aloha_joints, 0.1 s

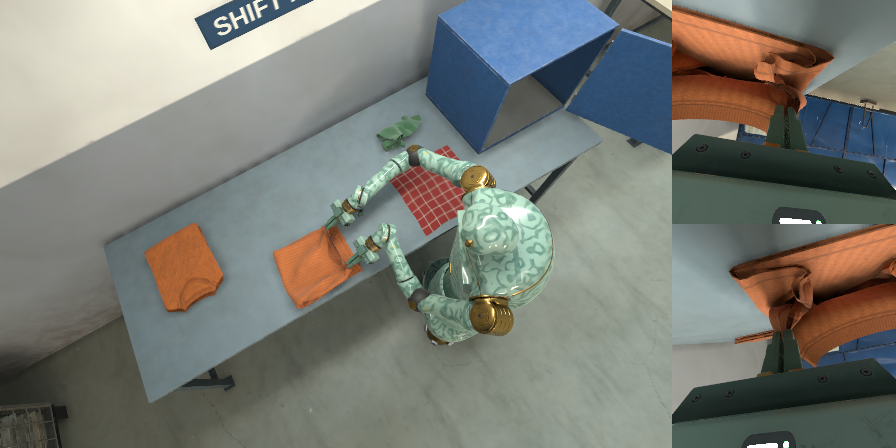R joints 69 44 -67 94 57 -38 32, 677 -158 79, 72 47 -51, -54 84 0, 4. L joints 50 -13 -56 83 16 -137 125, 572 6 73, 71 47 -53, -55 84 1, 4. Torso joints 244. Base. Camera 440 434 1547, 13 -38 -92, -99 -6 -11
[0.865, -0.219, -0.973, 1.449, 0.279, -2.397, 2.184, 0.03, 1.200, 0.770, -1.175, 1.636, 0.997, -0.657, 0.566, 0.03, 0.244, 0.000, 0.000, 0.000]

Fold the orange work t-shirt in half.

[0.830, -0.221, -1.008, 1.431, 0.243, -2.374, 2.214, 0.01, 1.137, 0.793, -1.162, 1.656, 0.932, -0.608, 0.573, 0.01, 0.244, 0.000, 0.000, 0.000]
